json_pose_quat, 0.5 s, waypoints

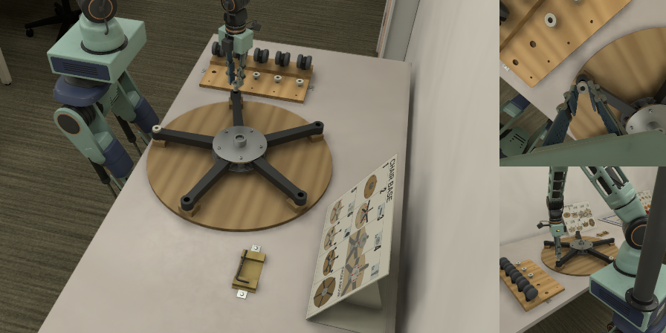R 454 57 105, 0 0 -100, 92 -39 0, 24. Base. Camera 848 -1335 1116, -17 69 -70, 97 25 1
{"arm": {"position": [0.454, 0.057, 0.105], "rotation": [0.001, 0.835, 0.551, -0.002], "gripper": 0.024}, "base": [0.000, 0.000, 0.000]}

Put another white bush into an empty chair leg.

{"arm": {"position": [0.454, 0.057, 0.093], "rotation": [-0.001, 0.833, 0.553, 0.000], "gripper": 0.011}}
